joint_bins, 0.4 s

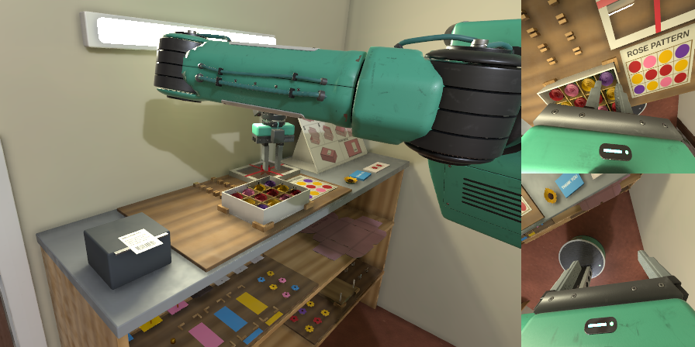R joints 145 80 -127 125 -73 99 -137, 412 -406 1074, 0 0 -100, 0 -100 0, 110. L joints 94 29 -101 94 -87 80 -132, 606 106 903, -1 -1 -100, -28 -96 1, 26. Torso joints 594. Base. Camera -106 654 1195, 77 -55 -33, -57 -82 4

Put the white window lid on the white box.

128 128 128 128 128 128 128 255 123 99 131 78 131 130 145 139 128 128 128 128
